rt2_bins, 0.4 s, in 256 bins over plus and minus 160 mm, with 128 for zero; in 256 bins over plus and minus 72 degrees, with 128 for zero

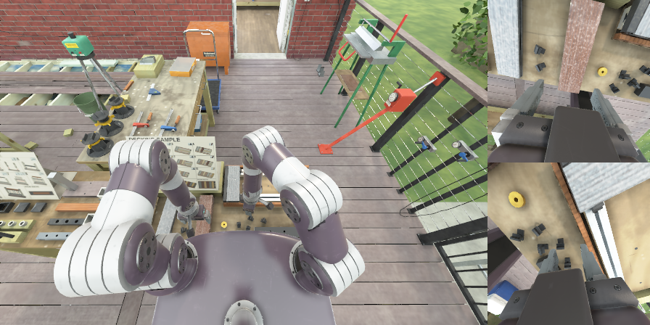R 325 -31 88, 1 1 -100, 96 -26 1, 46. L 251 206 143, 0 1 -100, 2 -100 -1, 94. Base. Head 0 55. Camera 14 1 922, 57 0 -82, 0 -100 0

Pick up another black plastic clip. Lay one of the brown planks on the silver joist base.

0 109 119 114 128 129 121 131 128 128 128 128 128 128 0 128 128 128 128 128
